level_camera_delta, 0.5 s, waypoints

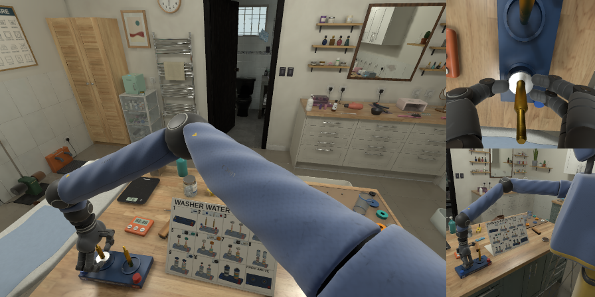R -473 778 466, 0 100 -1, -14 -1 -99, 37, tips 0 -31 159, 15 28 160, -15 28 160. Base. Camera 836, 0 51 86, 100 0 0

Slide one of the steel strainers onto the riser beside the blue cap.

R500514500500500500485t500502499i500498499m500498499 B500500500
